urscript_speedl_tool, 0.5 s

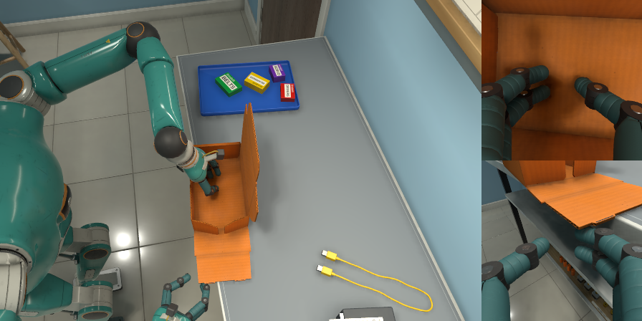R -100 1012 318, 37 25 89, 92 -1 -38, 26, tips 0 -22 145, 12 21 146, -12 21 146. L -59 968 585, 38 92 13, 12 9 -99, 25, tips 0 22 145, 12 -21 147, -12 -20 146. Base. Camera 991, 1 83 56, 100 -1 0

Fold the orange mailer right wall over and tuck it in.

speedl(in_tool([0.093, -0.003, -0.006, 0.19, -0.14, -0.63]), a=5) # right
rq_move(201) # right
set_thumb([0.000, 0.000, 0.000]) # right
set_index([0.000, 0.000, 0.000]) # right
set_middle([0.000, 0.000, 0.000]) # right
speedl(in_tool([0.000, 0.000, 0.000, 0.00, 0.00, 0.00]), a=5) # left
rq_move(205) # left
set_thumb([0.000, 0.000, 0.000]) # left
set_index([0.000, 0.000, 0.000]) # left
set_middle([0.000, 0.000, 0.000]) # left
set_base([0.000, 0.000, 0.000])
